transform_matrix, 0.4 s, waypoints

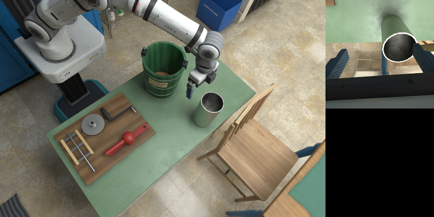R 690 281 319, 9 0 -100, 0 100 0, 110. Base. Camera 863 -170 1054, -25 34 -91, 70 71 7
matrix: -0.996 0.004 0.093 0.690 0.004 1.000 0.000 0.281 -0.093 0.001 -0.996 0.319; gripper: 0.110
base: 0.000 0.000 0.000

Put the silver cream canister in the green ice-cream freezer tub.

matrix: -0.994 0.004 0.108 0.743 0.004 1.000 0.006 0.343 -0.108 0.006 -0.994 0.257
